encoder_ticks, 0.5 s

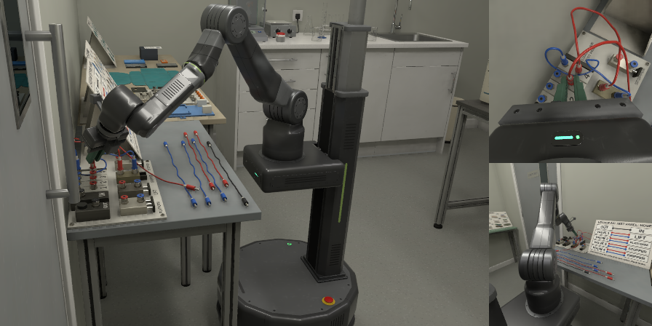R joints -35 55 62 -42 69 108, 693 218 101, 35 -51 -79, -82 -58 0, 11. Torso joints 364. Base. Camera 651 1490 590, -27 -89 -38, -96 28 4
1647,2677,2757,1574,2831,3274,11,364,0,0,2048

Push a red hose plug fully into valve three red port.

1647,2682,2761,1572,2821,3280,0,364,0,0,2048
